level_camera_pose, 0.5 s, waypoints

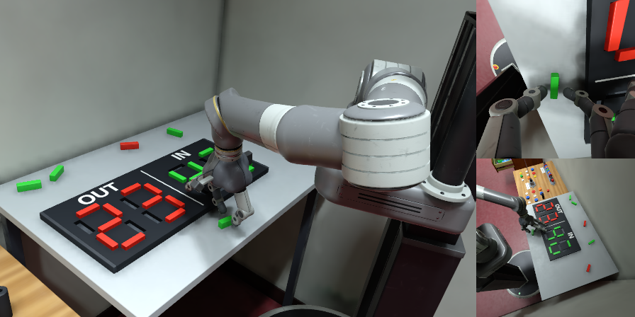R 46 601 828, 10 98 15, -65 -5 76, 29, tips 0 -28 176, 30 125 157, 0 24 178, -30 125 157. Camera 1439, 5 48 88, 99 -11 0
R512650457510598515435495576029t500500500i500500500m500500500r500500500

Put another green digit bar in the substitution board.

R512653457510598515435495576012t500509500m500491500
